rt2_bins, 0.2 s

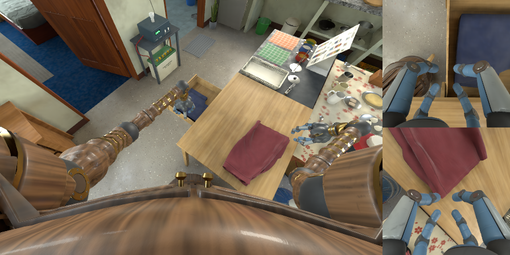R 490 -701 206, 24 35 -91, 90 -43 7, 48, tips 0 -33 179, 34 0 179, 0 34 179, -34 0 179. L 685 77 139, 0 0 -100, 98 18 0, 59, tips 0 39 179, 39 0 179, 0 -40 179, -39 0 179. Base. Camera 98 -1 1076, 44 2 -90, 4 -100 0

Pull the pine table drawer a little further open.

0 128 128 128 128 128 128 193 128 128 128 128 128 128 128 128 128 128 128 128 128 127 107 128 128 128 190 128 127 128 126 128 128 128 130 128 129 128 128 128 128 128
